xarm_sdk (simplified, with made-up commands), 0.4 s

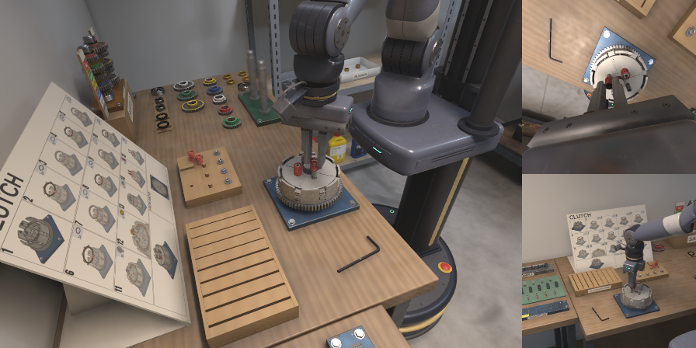R 419 210 1000, 0 0 -100, 71 -70 0, 15. Base. Camera 635 631 1344, -20 -75 -63, -95 31 -8
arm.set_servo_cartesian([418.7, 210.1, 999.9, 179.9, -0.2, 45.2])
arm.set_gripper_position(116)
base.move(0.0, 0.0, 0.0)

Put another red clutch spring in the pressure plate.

arm.set_servo_cartesian([418.9, 209.6, 990.3, 179.9, -0.3, 45.2])
arm.set_gripper_position(0)
base.move(0.0, -0.1, 0.0)
